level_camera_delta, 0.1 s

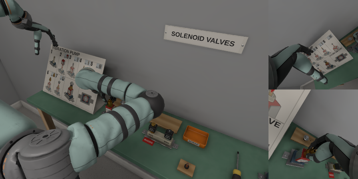R -118 514 620, -1 100 1, 80 0 60, 14, tips 14 25 104, 20 50 105, 4 54 106. L -354 248 634, 0 100 0, -34 0 -94, 81, tips 13 10 103, 18 -89 104, 3 -90 105. Base. Camera 617, 1 58 81, 100 -1 0

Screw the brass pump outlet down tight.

R501500498499500499486t498509498i499496499m500494498 L500500500500500500500
